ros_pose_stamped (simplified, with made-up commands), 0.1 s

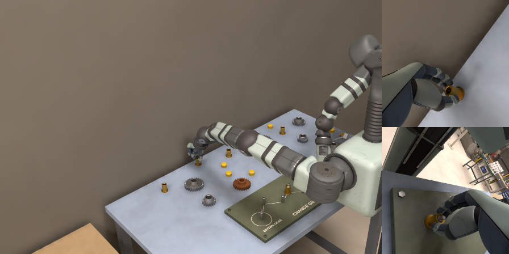R 286 -103 49, -1 1 -100, -61 79 1, 17, tips 13 22 104, 20 51 105, 6 51 105, -8 36 47. L 736 167 29, 0 -1 -100, -99 14 0, 19, tips 13 -24 105, 20 -55 105, 6 -56 105, -8 -34 55. Base. Camera -586 1197 1209, 68 -52 -52, -63 -77 -6
right_pose: {position: {x: 0.2861, y: -0.1028, z: 0.0490}, orientation: {x: 0.324, y: -0.946, z: -0.004, w: 0.002}}
right_gripper: {position: 0.0166}
right_thumb: {thumb_x: 0.0130, thumb_y: 0.0221, thumb_z: 0.1043}
right_index: {index_x: 0.0202, index_y: 0.0512, index_z: 0.1054}
right_middle: {middle_x: 0.0055, middle_y: 0.0514, middle_z: 0.1050}
right_ring: {ring_x: -0.0084, ring_y: 0.0357, ring_z: 0.0471}
left_pose: {position: {x: 0.7364, y: 0.1671, z: 0.0290}, orientation: {x: 0.656, y: -0.755, z: 0.002, w: 0.003}}
left_gripper: {position: 0.0190}
left_thumb: {thumb_x: 0.0126, thumb_y: -0.0239, thumb_z: 0.1049}
left_index: {index_x: 0.0204, index_y: -0.0551, index_z: 0.1054}
left_middle: {middle_x: 0.0056, middle_y: -0.0559, middle_z: 0.1051}
left_ring: {ring_x: -0.0084, ring_y: -0.0338, ring_z: 0.0552}
base: {forward: 0.0000, left: 0.0000, turn_left: 0.000}

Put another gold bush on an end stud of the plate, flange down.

right_pose: {position: {x: 0.2935, y: -0.1044, z: 0.0673}, orientation: {x: 0.322, y: -0.947, z: -0.004, w: 0.002}}
right_gripper: {position: 0.0234}
right_thumb: {thumb_x: 0.0130, thumb_y: 0.0176, thumb_z: 0.1043}
right_index: {index_x: 0.0202, index_y: 0.0572, index_z: 0.1053}
right_middle: {middle_x: 0.0055, middle_y: 0.0574, middle_z: 0.1050}
right_ring: {ring_x: -0.0084, ring_y: 0.0352, ring_z: 0.0480}
left_pose: {position: {x: 0.7368, y: 0.1674, z: 0.0285}, orientation: {x: 0.653, y: -0.758, z: 0.001, w: 0.003}}
left_gripper: {position: 0.0002}
left_thumb: {thumb_x: 0.0126, thumb_y: -0.0293, thumb_z: 0.1049}
left_index: {index_x: 0.0204, index_y: -0.0501, index_z: 0.1054}
left_middle: {middle_x: 0.0056, middle_y: -0.0510, middle_z: 0.1051}
left_ring: {ring_x: -0.0084, ring_y: -0.0338, ring_z: 0.0553}
base: {forward: 0.0001, left: 0.0000, turn_left: 0.000}
